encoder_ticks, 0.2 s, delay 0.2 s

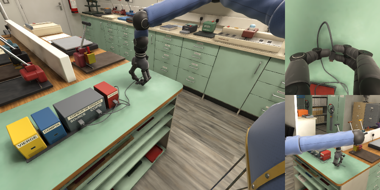R joints 108 55 -121 110 -71 -1 -29, 713 -405 32, 7 -4 -100, -99 14 -8, 8, tips 0 -17 158, 15 11 160, -15 17 160. Torso joints 650. Camera 341 270 512, 36 -71 -61, -89 -46 1
3278,2679,672,3305,1236,2035,1719,8,0,-17,158,15,11,160,-15,17,160,650

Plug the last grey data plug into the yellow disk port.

3294,2676,683,3387,1212,2033,1862,0,0,0,148,15,-2,153,-15,3,153,650
